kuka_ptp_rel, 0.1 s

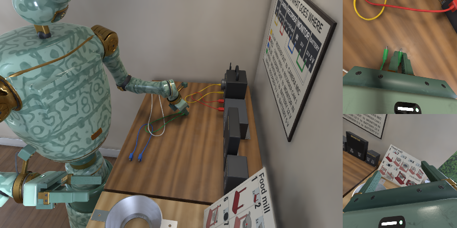R joints -14 39 24 143 -126 46 -60, 418 -272 1167, 87 49 -9, 44 -65 62, 110. L joints -10 25 4 122 38 -117 105, 339 426 868, 24 43 -87, 87 -50 0, 11. Torso joints 393. Base. Camera 744 -469 1632, -38 69 -62, 89 46 -3

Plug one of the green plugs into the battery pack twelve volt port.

L: PTP_REL {A1 0.08, A2 -0.06, A3 0.05, A4 0.06, A5 0.08, A6 -0.19, A7 0.00}
L: GRIP(0.0)
